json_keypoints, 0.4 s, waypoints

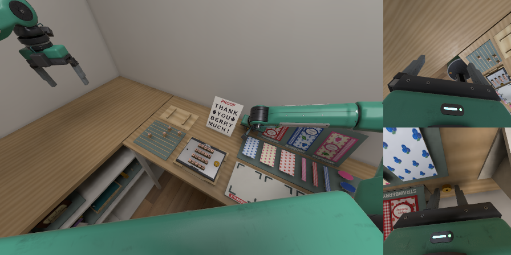R 556 -391 12, 39 -29 -87, 60 80 0, 38. L 644 412 299, 0 0 -100, 0 -100 0, 110. Camera 132 -9 562, 65 -8 -76, -12 -99 0
{"right": {"points": [508.4, -356.0, 116.2, 538.4, -414.1, 11.5, 572.9, -367.9, 11.6]}, "left": {"points": [644.3, 411.6, 418.8, 644.1, 346.5, 298.8, 644.1, 476.5, 298.7]}}

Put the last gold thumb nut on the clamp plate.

{"right": {"points": [509.5, -355.9, 116.1, 546.0, -405.2, 11.4, 567.4, -376.6, 11.5]}, "left": {"points": [644.3, 411.8, 418.5, 644.2, 346.8, 298.5, 644.1, 476.8, 298.5]}}
